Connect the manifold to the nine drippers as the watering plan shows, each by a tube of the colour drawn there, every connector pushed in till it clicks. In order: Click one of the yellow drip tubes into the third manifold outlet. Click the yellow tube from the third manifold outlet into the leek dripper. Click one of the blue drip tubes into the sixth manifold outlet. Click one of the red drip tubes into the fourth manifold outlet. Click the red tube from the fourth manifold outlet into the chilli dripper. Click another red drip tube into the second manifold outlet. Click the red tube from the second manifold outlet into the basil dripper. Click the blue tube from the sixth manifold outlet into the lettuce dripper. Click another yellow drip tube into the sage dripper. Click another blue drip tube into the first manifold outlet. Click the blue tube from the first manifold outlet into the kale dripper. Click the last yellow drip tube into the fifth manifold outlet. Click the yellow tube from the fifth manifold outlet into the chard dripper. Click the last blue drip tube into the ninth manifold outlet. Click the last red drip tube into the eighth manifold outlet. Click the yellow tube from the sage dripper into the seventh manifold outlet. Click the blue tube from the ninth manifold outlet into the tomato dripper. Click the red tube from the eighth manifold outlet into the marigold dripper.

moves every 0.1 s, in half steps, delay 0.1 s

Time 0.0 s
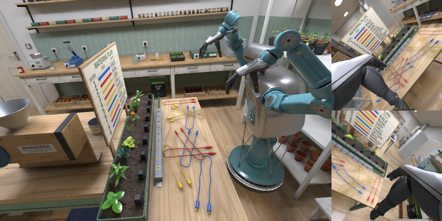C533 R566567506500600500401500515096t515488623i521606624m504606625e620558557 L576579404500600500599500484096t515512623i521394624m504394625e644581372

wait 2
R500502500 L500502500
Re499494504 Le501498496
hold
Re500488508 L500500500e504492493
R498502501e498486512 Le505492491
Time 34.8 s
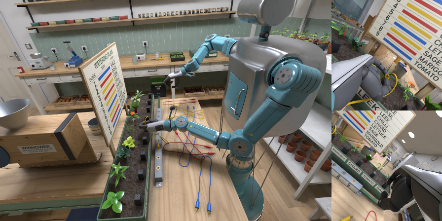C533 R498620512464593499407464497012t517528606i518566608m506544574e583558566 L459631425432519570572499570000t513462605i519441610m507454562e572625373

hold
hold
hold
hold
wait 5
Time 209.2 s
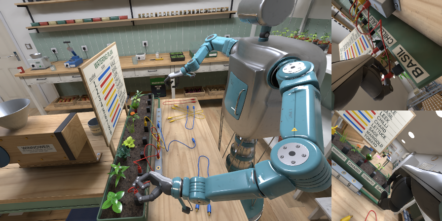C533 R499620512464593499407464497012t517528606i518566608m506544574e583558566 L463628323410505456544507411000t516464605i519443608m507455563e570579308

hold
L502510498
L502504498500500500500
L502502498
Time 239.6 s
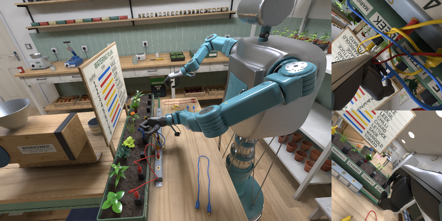C533 R499620512464593499407464497012t517528606i518566608m506544574e583558566 L461626397437505423577500437002t518466605i518440606m506457573e534586361

Lt500499502i500503502
Li500504501
Lt500498500i501505500
Lt500497499i501506499
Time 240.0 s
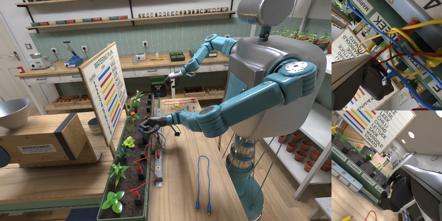C533 R499620512464593499407464497012t517528606i518566608m506544574e583558566 L461626397437505423577500437000t518464607i518444609m506457574e534586361

Lt500499498i500504498
Lt501491495i502510494m500500497
Lt502485491i503515490
Lt502482489i503516488m500500497
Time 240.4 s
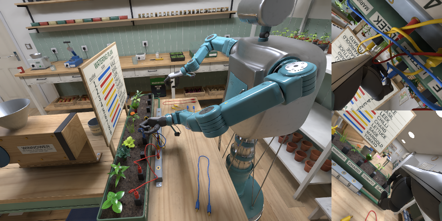C533 R499620512464593499407464497012t517528606i518566608m506544574e583558566 L461625397437505423577500437000t518463606i520446608m506457573e534586361

Lm500500497
L500502500i503516489m500500497
Lm500500497
Lm500500497
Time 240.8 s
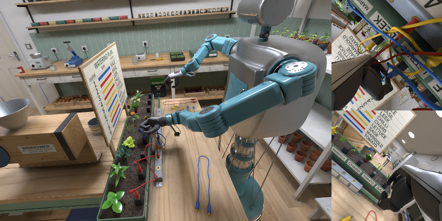C533 R499620512464593499407464497012t517528606i518566608m506544574e583558566 L461626397437505423577500437000t517462606i519447608m506456569e534586361

hold
L500502500t503481488i504518487m500500497
L502508500t504479486i505520485m500500497
L502514500
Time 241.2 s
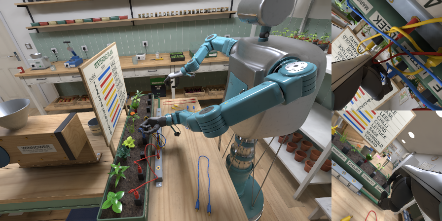C533 R499620512464593499407464497012t517528606i518566608m506544574e583558566 L461626397437505423577500437000t517462606i519447608m507456565e534586361

L502520500m500499498
L502526500i505521484
L504532500t505479485m500499499
L506534500
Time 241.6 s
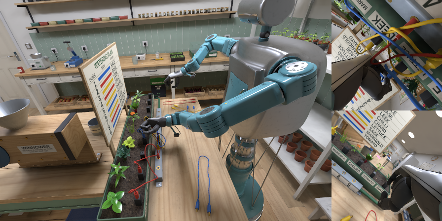C533 R499619512464593499407464497012t517528606i518566608m506544574e583558566 L461626397437504423577502437000t515461606i519446609m507455563e534586361

L508534498
hold
hold
L504524498i505523482
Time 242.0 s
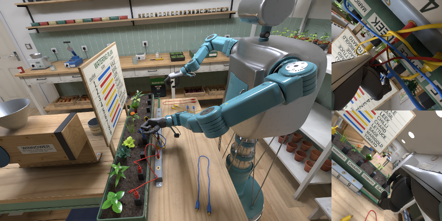C533 R499620512464593499407464497012t517528606i518566608m506544574e583558566 L461627397437504423577502437000t514461606i519446609m507455563e535587362

L504518498
L502510498
L502502498
L502494500
L502494500
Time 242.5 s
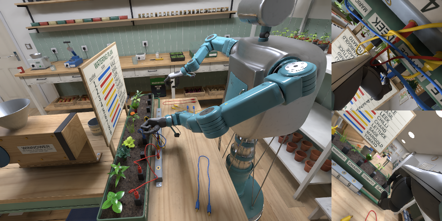C533 R499620512464593499407464497012t517528606i518566608m506544574e583558566 L461627397436505423577501436000t515461606i519446609m507455563e534587361

hold
hold
Rt500498500i500503500 Lt504478485
Rt499491502i499508500 Lt503484489i503515488m500500502
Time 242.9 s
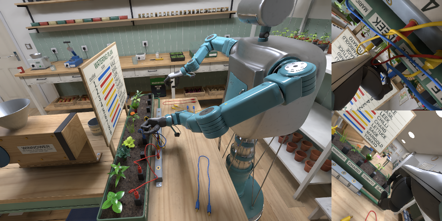C533 R499619512464593499407464497012t517528606i518566608m506544574e583558566 L461627397437505423577500436000t517461606i519447609m507455563e534587361

Rt498487502i498513501 Lt502496496i501503495m500501506
Rt497484509i498516510 Lt501505501i499493499m500503509
Rt498490508 Lt500506501i498492499m500501509
L500500500t499506501i498492500
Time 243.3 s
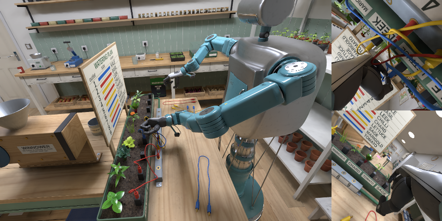C533 R499619512464593499407464497032t516515611i516580612m506544574e583558566 L461626397437505423577500437000t518462606i519445607m507457569e534586361

Rt500498502 Li499497501m500499502
Rt500499501 Lt500501500
R498502500t501499501 L500498500t500503499i500497500
R492514500500498500500 L504486508t500504500i500496500
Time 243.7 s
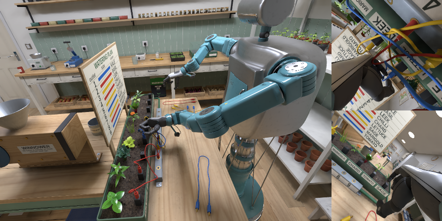C533 R499620512464593499407464497040t515509617i515585618m506544574e583558566 L461626397437505423577500437005t517468607i518438608m507457574e534586361

R486532497500494500500 L507470516e492480504
R494560490500482500500e482516493 L505444520
R505584484500468500500e488526496 L501420518502496500500t500501500
R513596484500460500500e484526493 L496412504514478499500
